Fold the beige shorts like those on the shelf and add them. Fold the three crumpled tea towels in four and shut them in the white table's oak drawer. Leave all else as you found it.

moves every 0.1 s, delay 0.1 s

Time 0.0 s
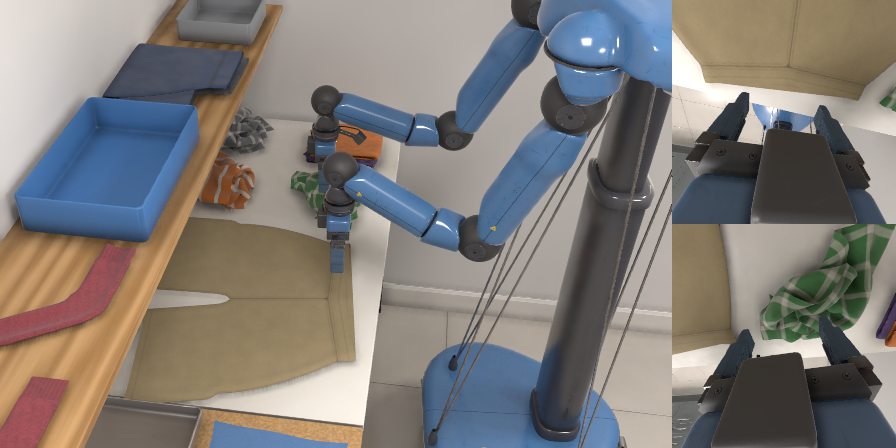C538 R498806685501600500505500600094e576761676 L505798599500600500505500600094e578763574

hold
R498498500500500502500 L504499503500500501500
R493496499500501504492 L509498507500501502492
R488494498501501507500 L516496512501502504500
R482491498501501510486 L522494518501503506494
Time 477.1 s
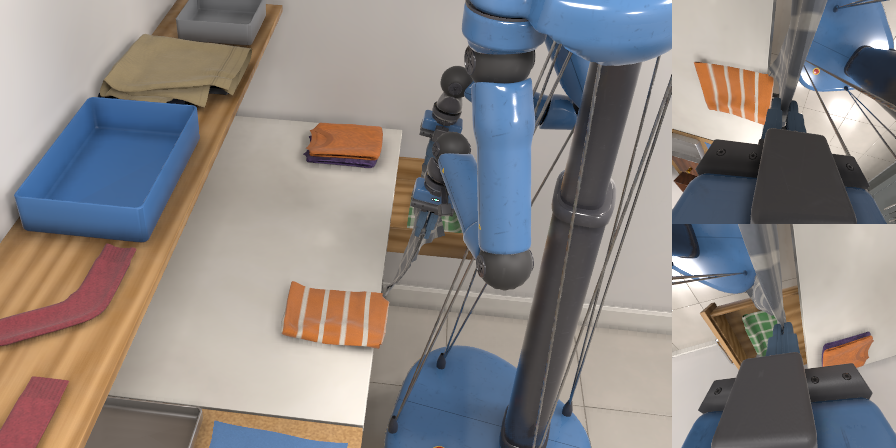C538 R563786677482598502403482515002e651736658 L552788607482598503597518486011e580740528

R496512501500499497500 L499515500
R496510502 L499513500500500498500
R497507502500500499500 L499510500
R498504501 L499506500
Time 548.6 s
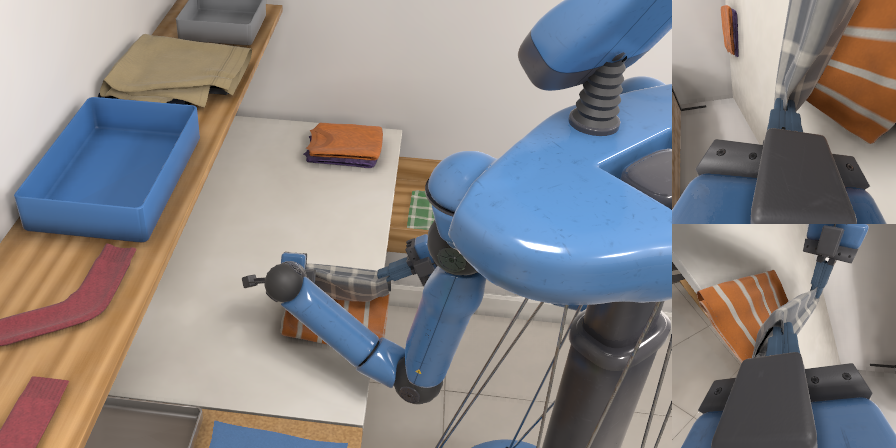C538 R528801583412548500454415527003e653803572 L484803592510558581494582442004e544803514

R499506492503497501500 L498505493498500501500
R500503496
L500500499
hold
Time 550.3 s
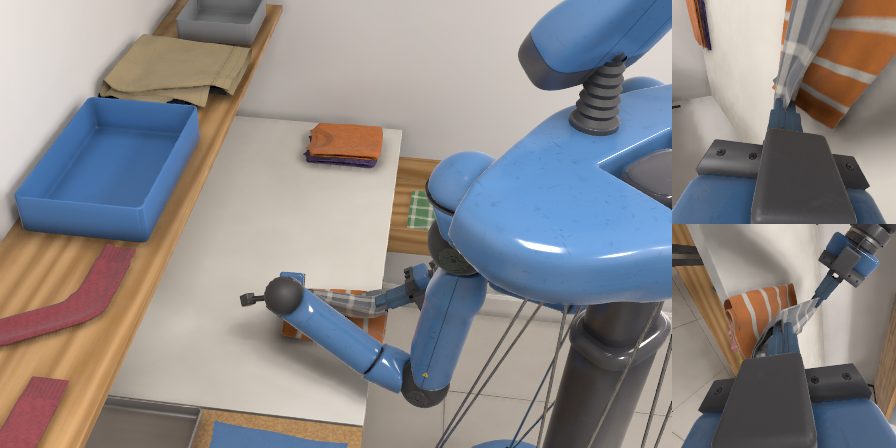C538 R527813573411545498455411506003e658802574 L483814582507568572494573432004e548803512

R499516492504498500500 L498515492495499501500
R499515492503498500500 L499515493495499500500
R500514493503499500500 L499514494496499500500
R500511496502499500500 L499511495
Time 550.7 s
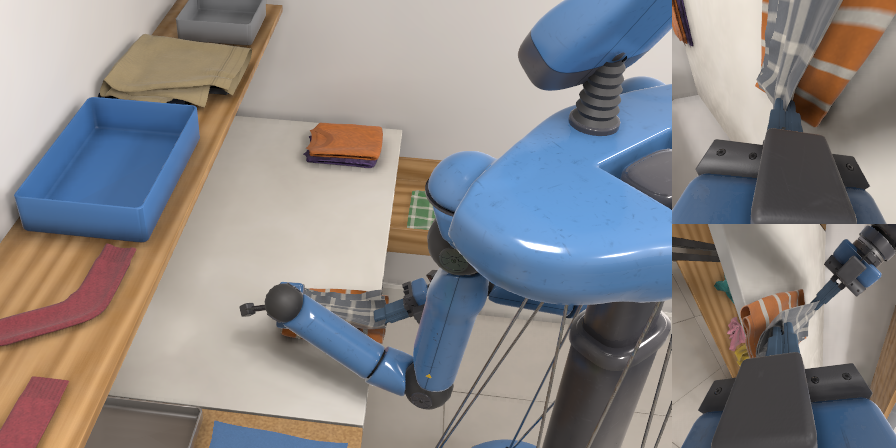C538 R526819570411545498455411501003e658802574 L482820579506573568494569428004e549803512

R500508497501499500500 L499507497498500500500
L500504498
R500501499
L500500500
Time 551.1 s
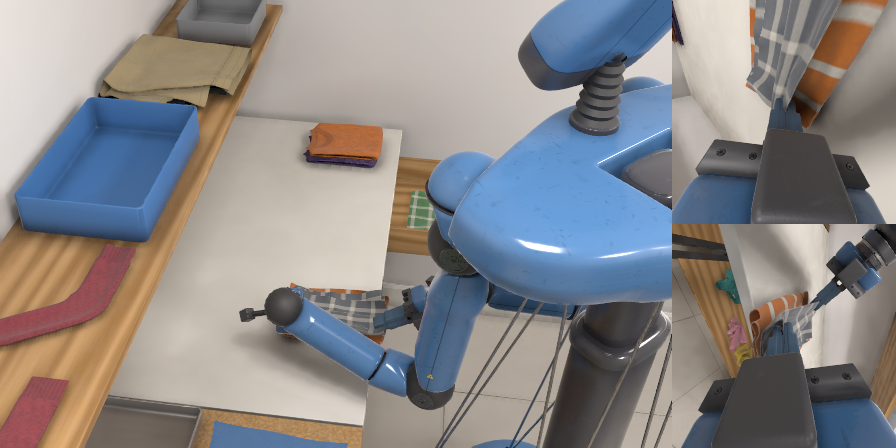C538 R526822569411545498455411499003e658802575 L482823577506574567494567426004e550803511

hold
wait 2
R500500499501499500500 L499499499
R500500498502498500500 L499500498501499500500
R500500497503498500500 L499500496
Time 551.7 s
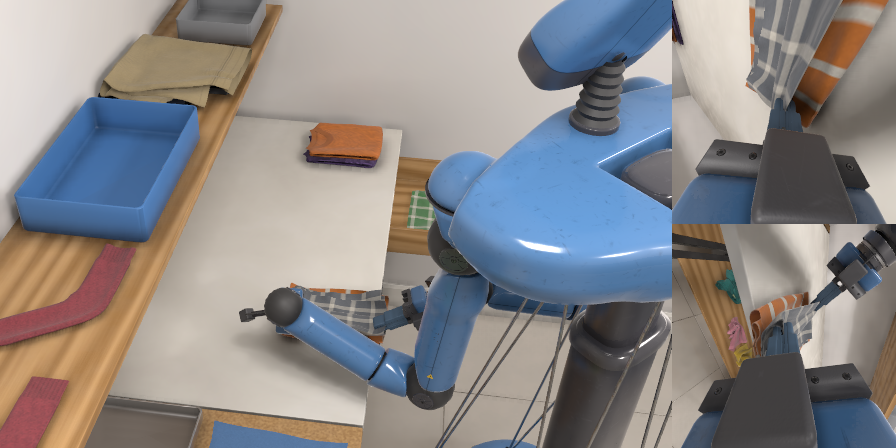C538 R526822569411545497455411497003e658802575 L482823577506574567494567426004e550803511

R500501497504497500500 L499500494
R500501496504496500500 L499500494501500500500
R499501495504496500500 L499500494502499500500
R499501495505496500500 L499500493502499500500
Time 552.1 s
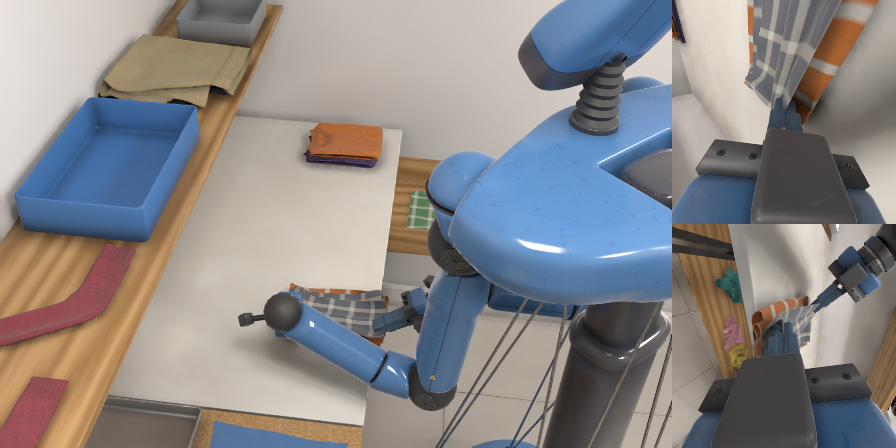C538 R526823567411545495455411490003e658802575 L481823575505573569495569428004e551803511

R500500495505496500500 L499501493
R500500496504496501500 L499501494501499500500
R499500496504497501500 L499500494
R500501497503498500500 L499500495501500500500
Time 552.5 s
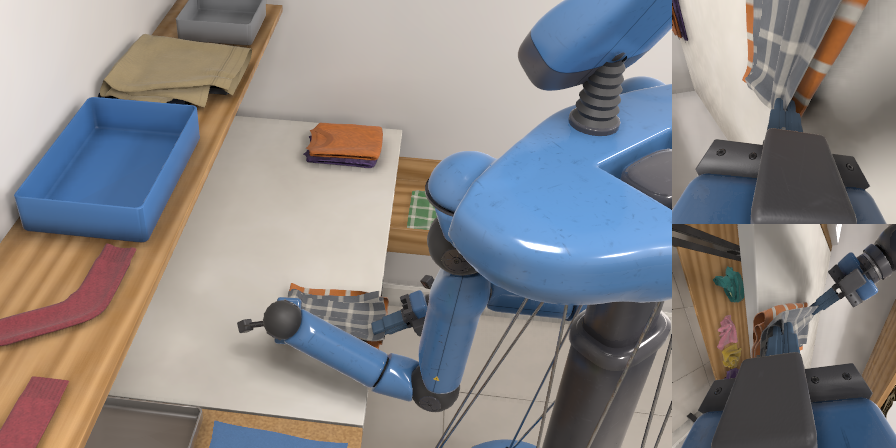C538 R525823565411545494457412481003e657802575 L481823572505571570496570429004e552803510

R500501498502498500500 L500500497501500500500
L500500499
hold
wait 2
R501499501499500500500 L500500501
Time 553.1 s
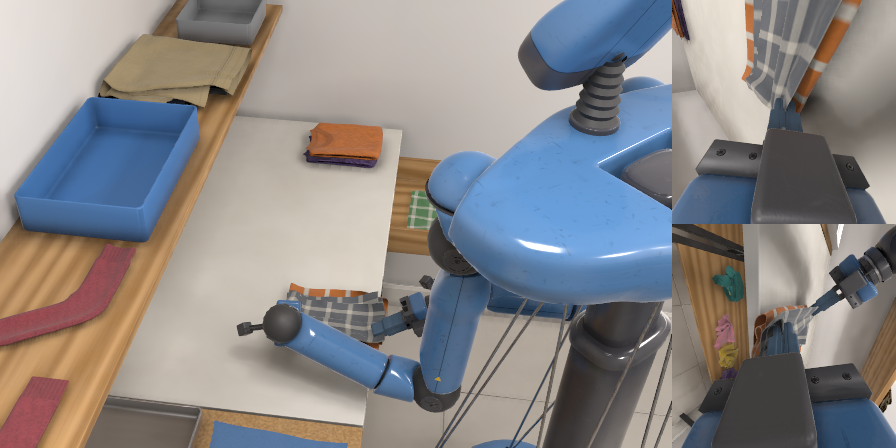C538 R525823565411545493457412479003e657802575 L481823571505571570496571429004e552803510

R501500502498501500500 L500500503501500500500
R502500504497502500500 L501500506
R502500506496503501500 L502500507501500500500
R502501507496504501500 L502501508502500500500
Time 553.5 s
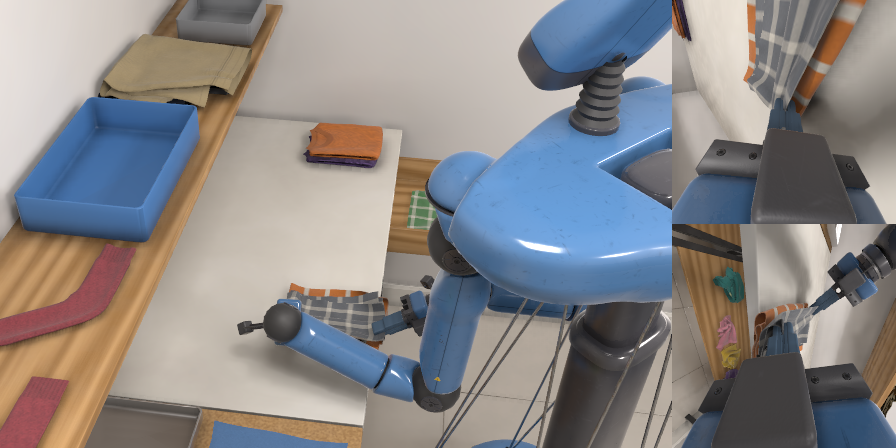C538 R526823566411544493457411484003e658802575 L481823573505570571495571430004e552803510

R503502507496504501500 L502502508502500500500
R503503506496503502500 L502503507502501500500
R502503505496503502500 L501504506502501500500
R502503504497502501500 L501504504502500500500
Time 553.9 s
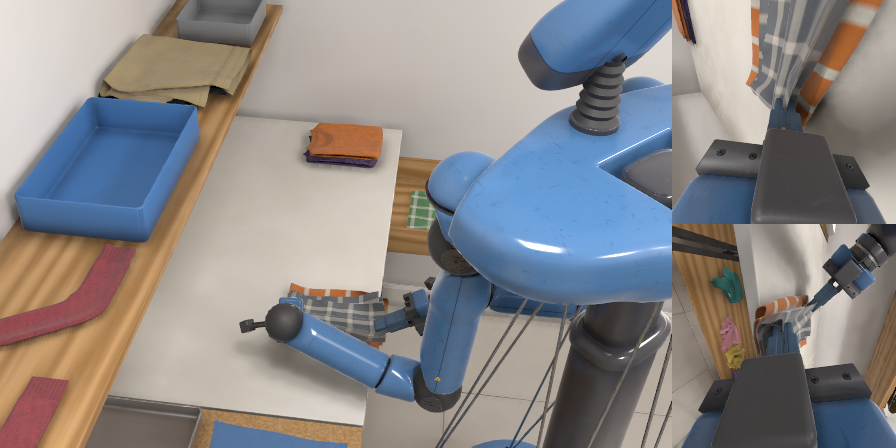C538 R527824569409542496459409492003e660802574 L482825576506568573495574432004e553803510

R502502503498501501500 L501503503
L500501502501500500500
L500500500
hold
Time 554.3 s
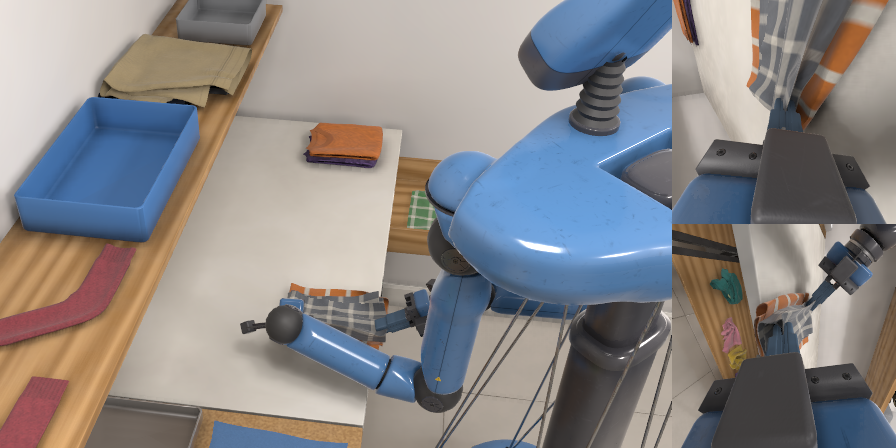C538 R527825570409541496460409494003e661801574 L482826577506567574495574433004e553803510

L500500500
L500499500
R500495500499501499500 L500495500
R500489500498502499500 L499489501499500500500
R499482501496503498500 L499483502498501500500
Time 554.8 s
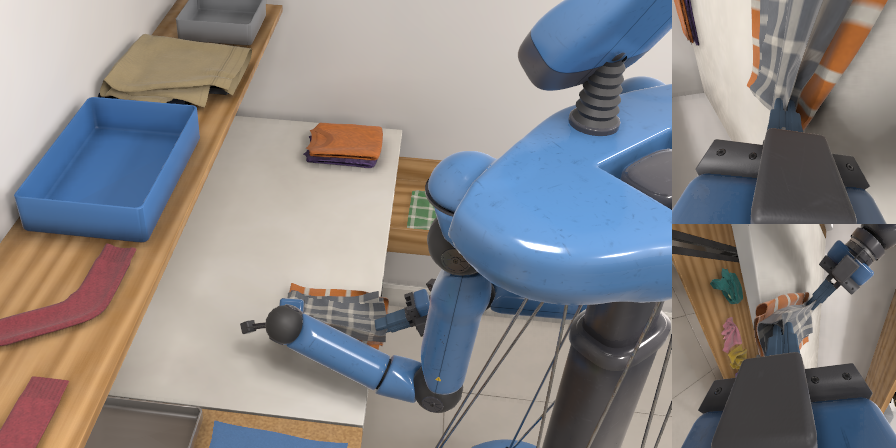C538 R527824570409541496459409495003e661801574 L482825577506567574495574433004e553804510

R499478501495503497500 L500479503
R499475502494503497500 L500476504499501500500
R500474504493504497500 L500476506500501500500
R500474508493505498500 L501476509502501500500
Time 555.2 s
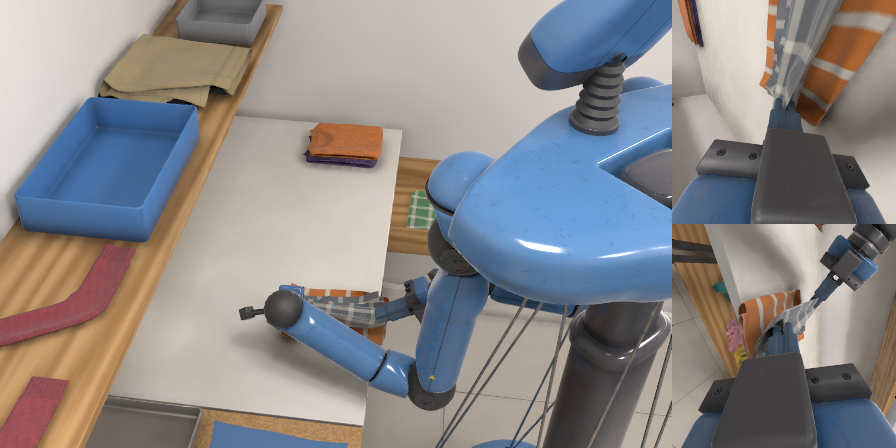C538 R527815570410544497456410503003e659802574 L482816578507568573494573432004e549803511

R501475513493505499500 L502477512505501499500
R502476517493505499500 L502478515506501499500
R503477520492505499500 L502479517506501500500
R503479522492505499500 L502481519506501500500
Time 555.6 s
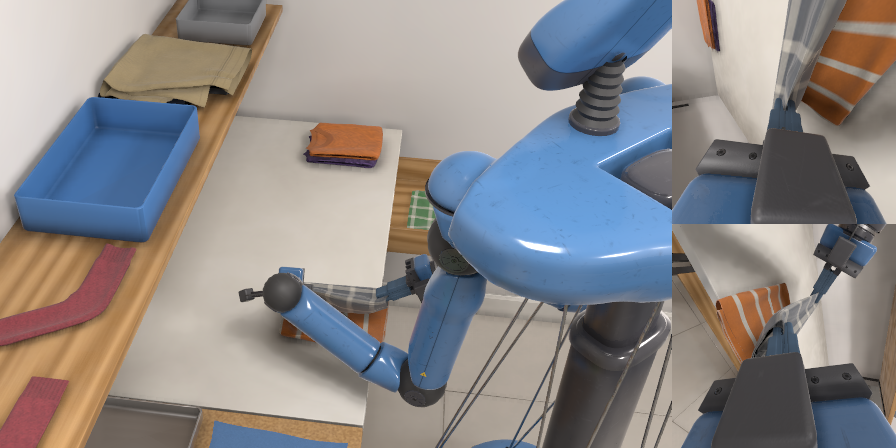C538 R527803577411546499454413518003e655803573 L483805584508564577493577437004e545803513

R503481522492506498500 L503483520506501499500
R503483523491507497500 L504483522505501499500
R503484525491507497500 L503484523505501499500
R503487526491507497500 L503487525505501500500
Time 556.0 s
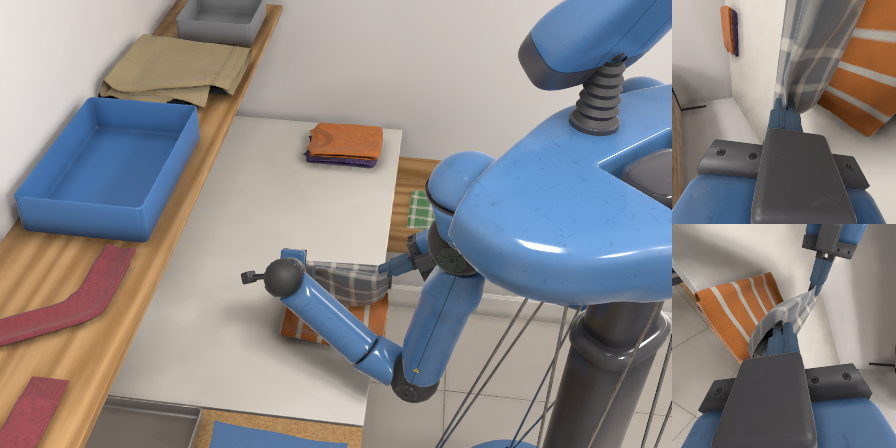C538 R529795587413549501454418534003e649803572 L485797593510557581493582443004e541802516

R504490527491507498500 L504491525505500500500
R504493528492506498500 L504495525504500500500
R504495528494505498500 L504498525503500500500
R503496528494504499500 L504500525503500499500
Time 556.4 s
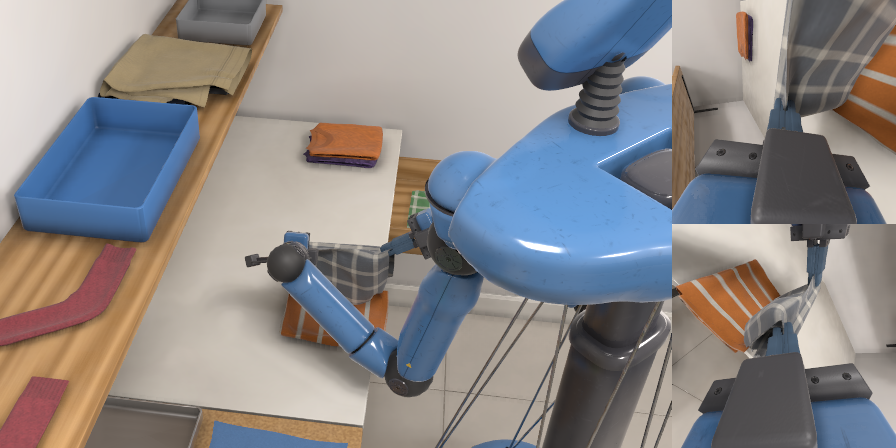C538 R530791597414551502455424547003e645803573 L486794603511553584493585448004e540802518

R504498528494503499500 L504500525503500499500
R504500527496503499500 L503502523
R503502524 L503503520502500500500
R502503518499501500500 L502504515
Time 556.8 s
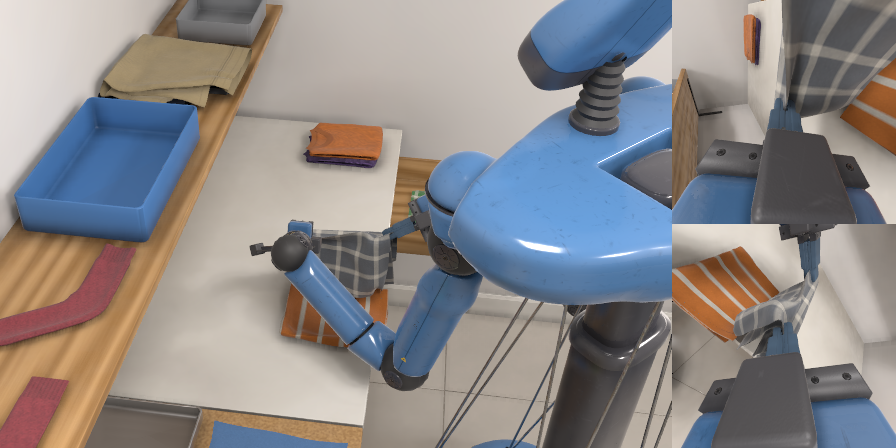C538 R532790610415553502457428555003e640803575 L488795614512550586493587450004e538801521

R502503513 L501504510
L500502505
R501500502
L500499500501499500500
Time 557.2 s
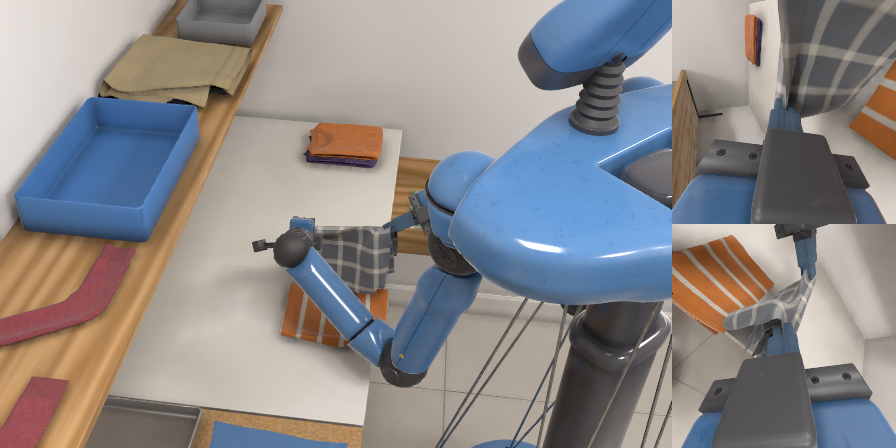C538 R533791616415553502457429556003e638803576 L488796619512549586494587451004e538801523

hold
hold
hold
hold
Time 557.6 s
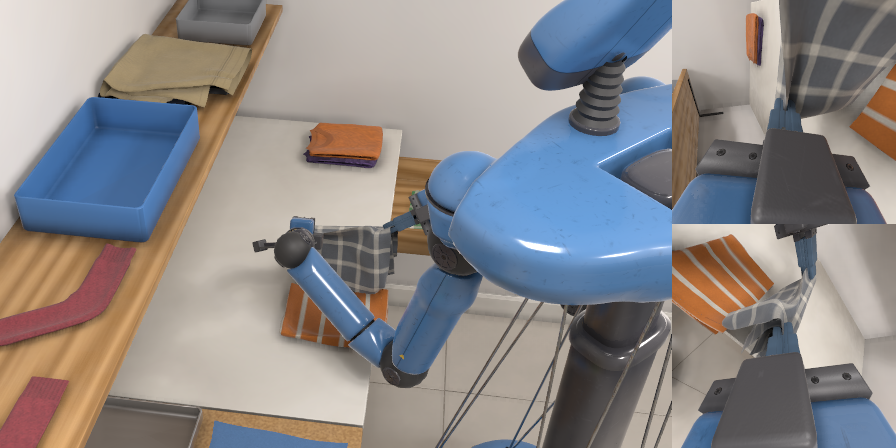C538 R533791616415553502457429556003e638803576 L488796619511548587494588452004e538801523

hold
hold
hold
hold
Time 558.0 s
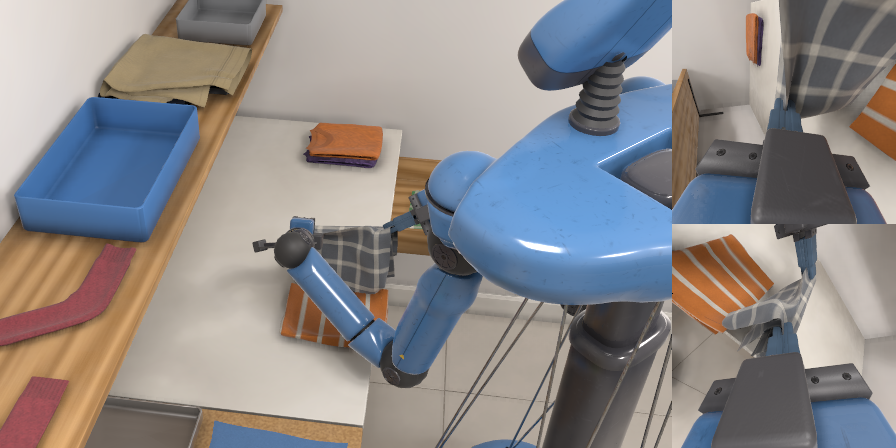C538 R533791616415553502457429556003e638803576 L488796619512548587494588452004e538801523

hold
hold
hold
hold
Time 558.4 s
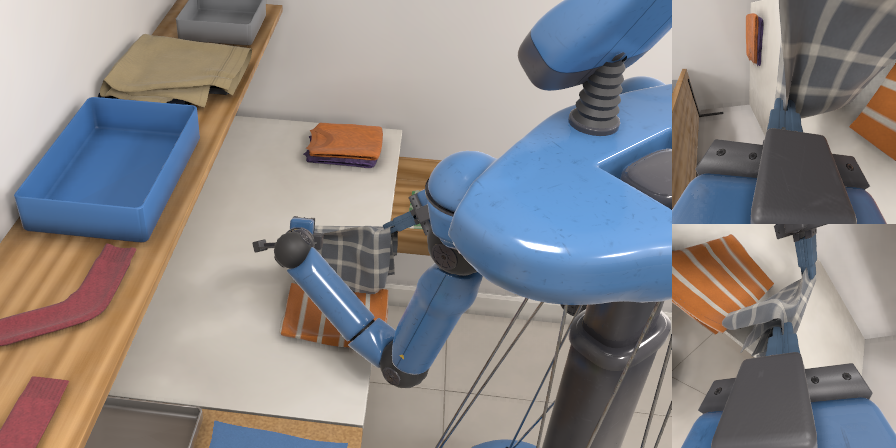C538 R533791616415553502457429556003e638803576 L488796619512548587494588452004e538801523

hold
hold
hold
hold
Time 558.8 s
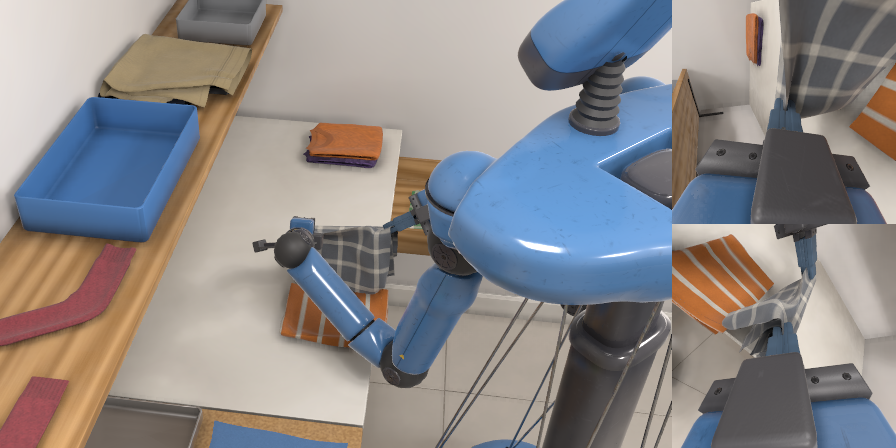C538 R533791616415553502457429556003e638803576 L488796619512548587494588452004e538801523

hold
hold
R500501496 L500502497
R499503492 L499504494
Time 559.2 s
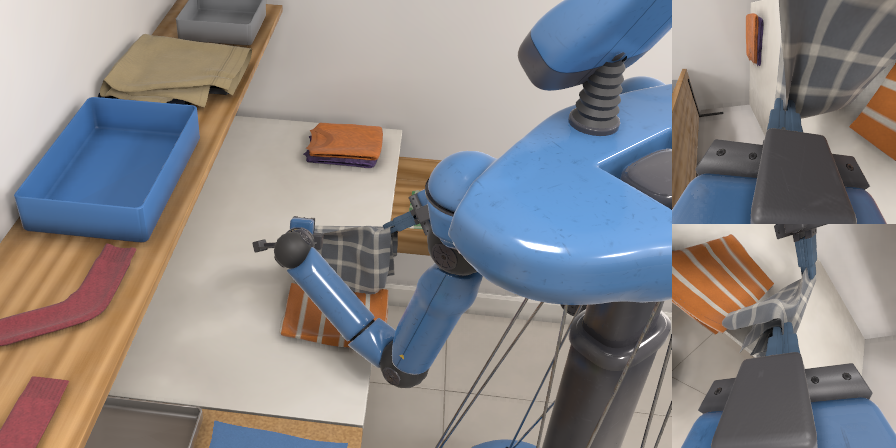C538 R533791616415553502457429556003e638803576 L488796619512548587494588452004e538801523

R499506488501500500500 L499506490
R498507484502499500500 L498507487
R498507481503498500500 L498506484
R498507479504498501500 L498504483499500500500
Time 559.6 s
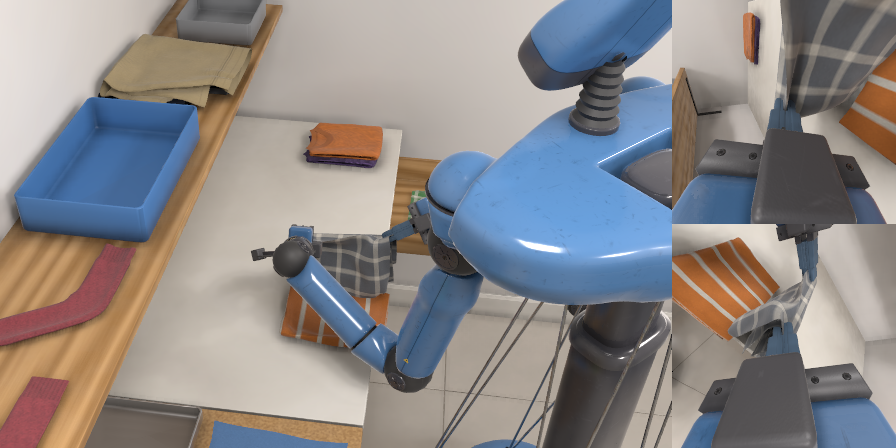C538 R532795609415553503456427553003e642804573 L488800613512548587494588452004e541802519

R498506479504497501500 L497504482
R497506479505496501500 L497504482499500501500
R497507479506496501500 L497505482498500501500
R498508479506496501500 L497505482497500500500
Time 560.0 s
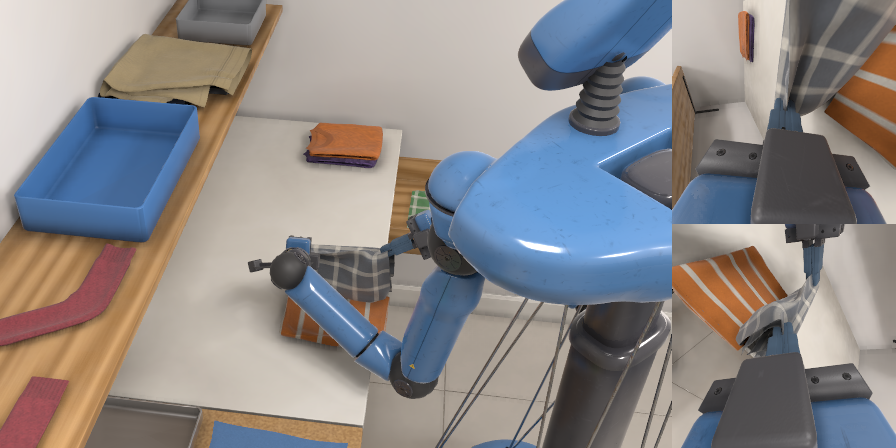C538 R530797601414551503455423546003e646803572 L486801606511550586493587450004e542802517

R498507480505496501500 L497505483497500500500
R498507482505496501500 L498505485
R499506486504497501500 L499504488498500500500
R499504491503498501500 L499502491
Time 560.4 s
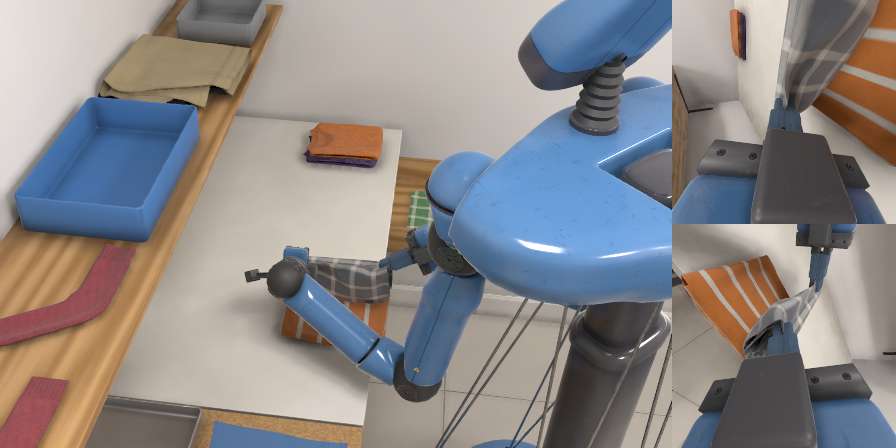C538 R529801592414550502454419537003e651803571 L485804599511553584493585447004e544803515

R500502495501498500500 L499501496
hold
hold
hold
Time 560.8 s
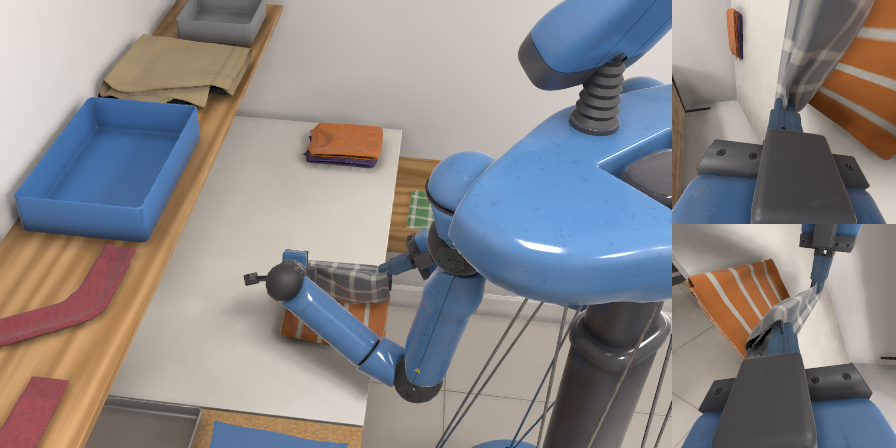C538 R529802590413550501453419535003e652803571 L485804598511554583493584446004e544803515

R500499500
hold
R500501498501500500500 L500500498
R500503495502499501500 L500502495499500500500
R499505491504497501500 L499504492498500501500
R499507487505496501500 L498506488497500501500
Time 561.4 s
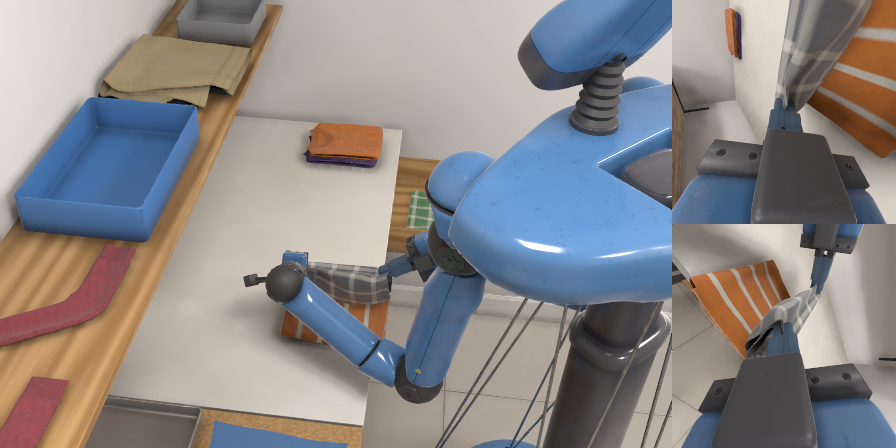C538 R529802589413549501454418533003e652803571 L485805596511555583493583445004e544803515

R499510485506496502500 L497508486496499500500
R498512483507496502500 L498509485496499500500
R498513483508495502500 L498511484496499501500
R498513483508495501500 L498512484496499501500
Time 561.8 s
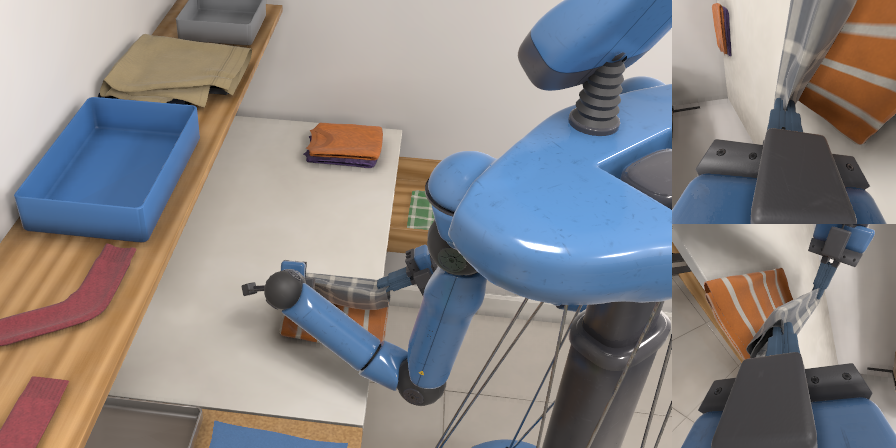C538 R528808581412547500454413519003e656802572 L484809589509560579493580440004e546803513

R498513484507495501500 L498513485497499500500
R499514484507495501500 L497513485497499500500
R499515485508494501500 L497514486497499500500
R499516485508494501500 L498515487497499500500
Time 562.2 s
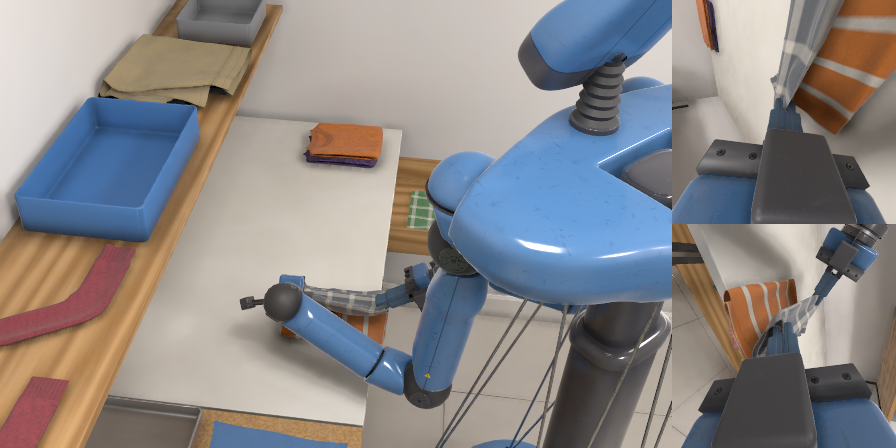C538 R527814574411546498454411505003e658802573 L482815582508564576493577436004e549803512

R499516487507495502500 L499515488497499500500
R499516489506496502500 L498514489497498501500
R499514491505496501500 L498512492497498501500
R500510494504497501500 L499509495498499500500
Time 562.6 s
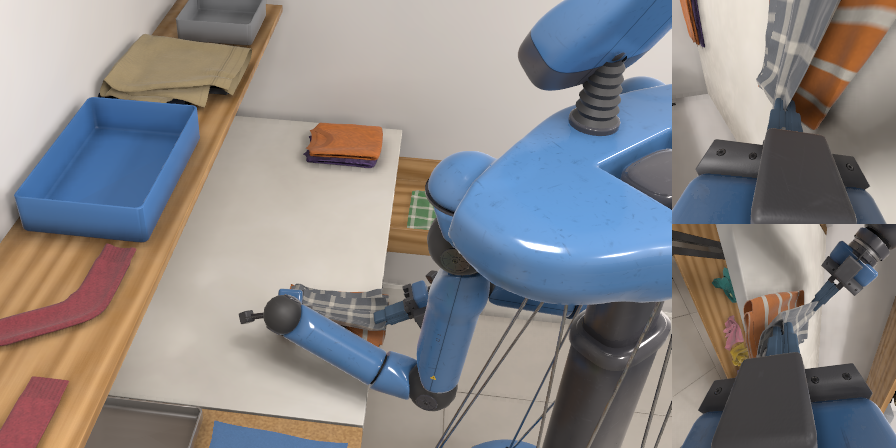C538 R526821569410544497456410494003e659802574 L482821578506567574494574433004e551803510

R500506496502498501500 L500506497
R500502498501499500500
hold
hold
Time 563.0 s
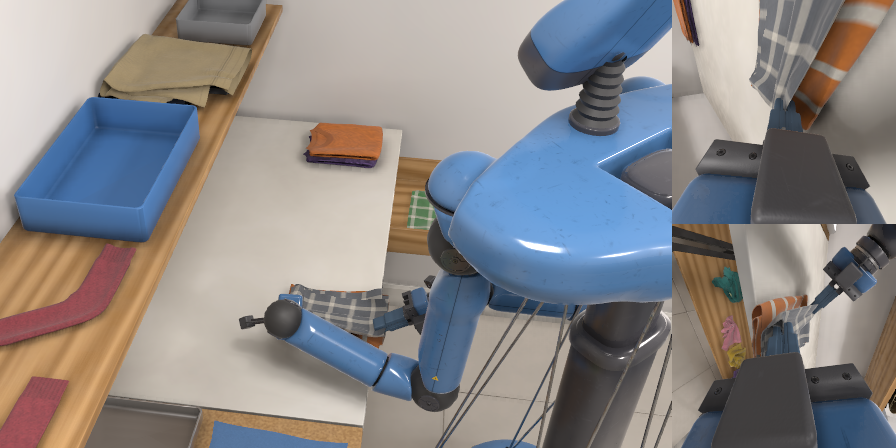C538 R526823568410544496457410491003e659802575 L482823577506568573495573432004e552803510

hold
hold
hold
R501500500500500500510 L500500500500500500512
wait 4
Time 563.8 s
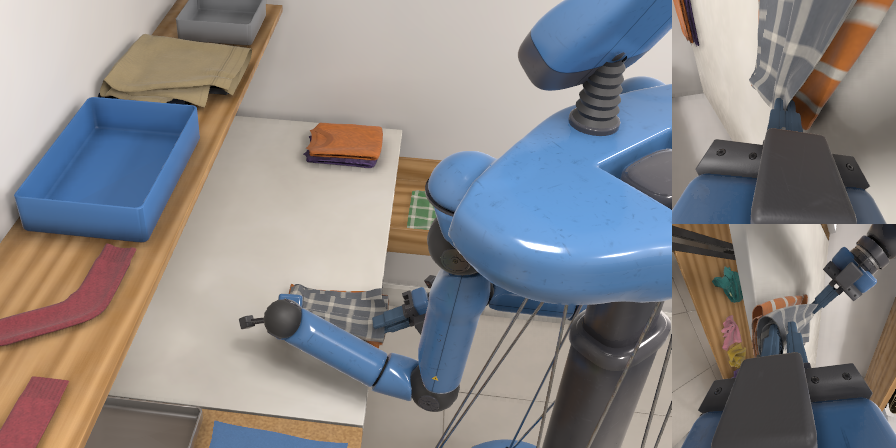C538 R526823568410544496457410491013e659802575 L482823577506568573495573432010e552803510

hold
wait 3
R504500500 L499498496
R509499500 L499495492
R514499500499499499500 L499492489
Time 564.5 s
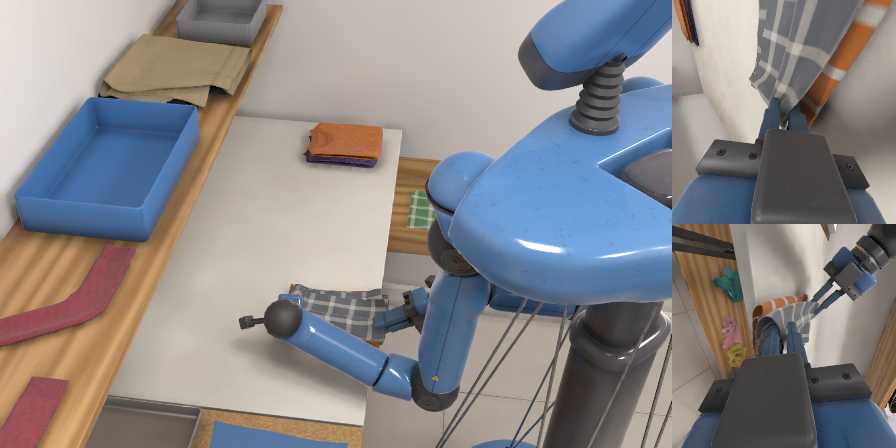C538 R527823568410544496457410491013e661801575 L482823576506568573495573432016e552803510

R518499501498499499500 L500490488
R519498502498499499500 L500488489
R520499504498499499503 L500487492499499500500
R519498507498501499500 L503486496497496500500
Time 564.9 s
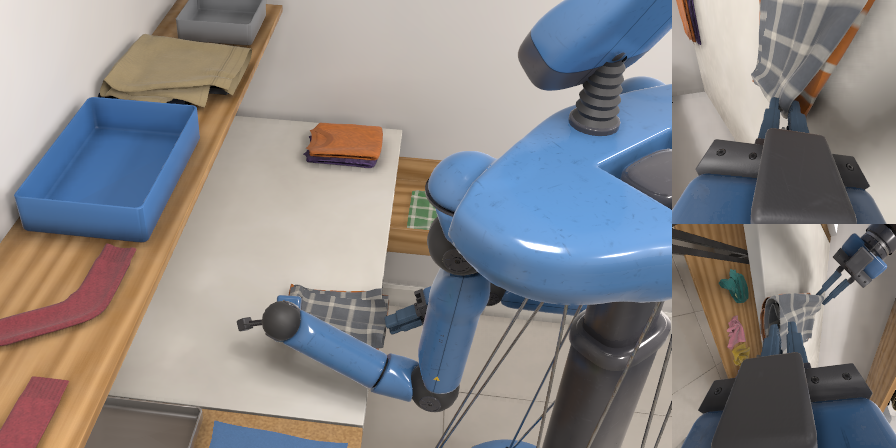C538 R534822569411545494456411493013e667800574 L481819572506568573495573432016e552803510

R517497510498502499506 L507485498496494500500
R514497513499503499500 L512486499496494500500
R512497514499503499500 L514487500496495500500
R509497512 L513489500496496500500
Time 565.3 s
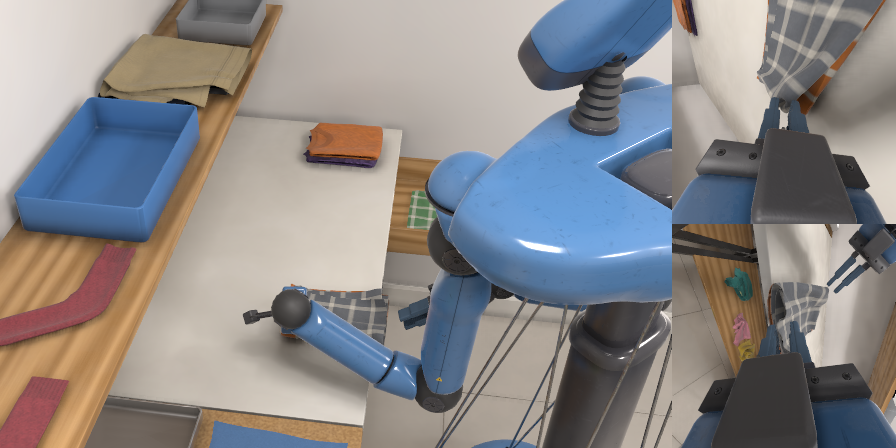C538 R542821573411546495454411496019e674797572 L484813570501572570500570428016e554804510

R506498509499501499500 L509492500498497500500
R503499505 L505496500
hold
hold
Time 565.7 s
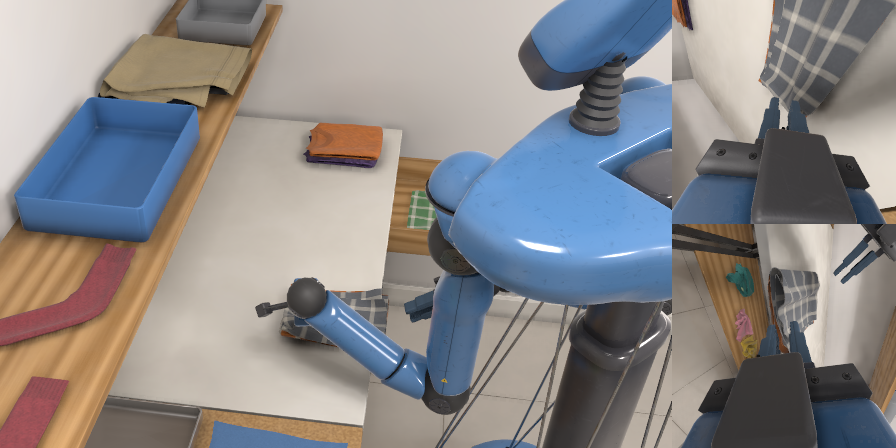C538 R545820577412547496453412498019e676796569 L488809570497574567503567426016e557803509

hold
L503502503499499500497
L507505507498498500494
L510508512497496500500
L512510515496495500491
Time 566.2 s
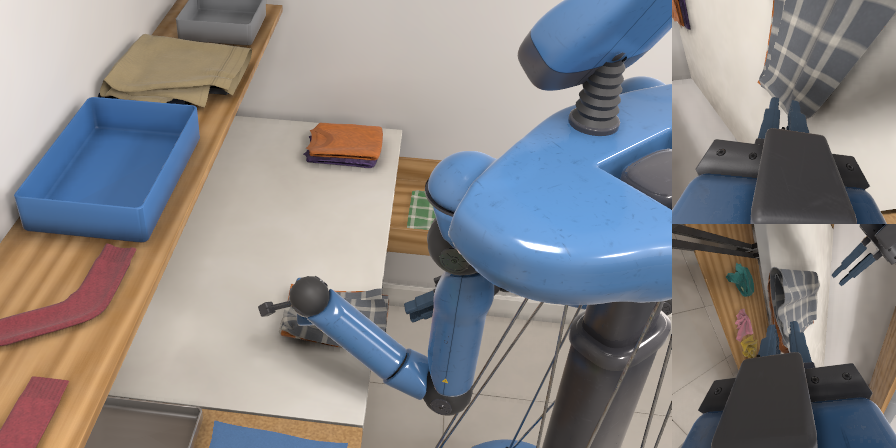C538 R545820577412547496453412498019e676796569 L490810572497575566504566425016e558803508

L514513516496495499500
L513515515496494499495
L510516513496494500500
L508517512497496500500
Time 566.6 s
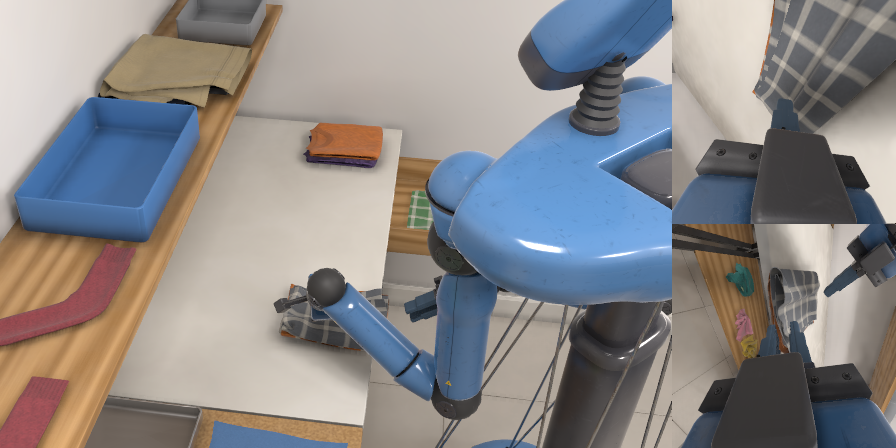C538 R545820577412547496453412498019e676796569 L496817579491580560512561421000e563803504

L507519511498498500500
L506519509
L504517506
L502514503
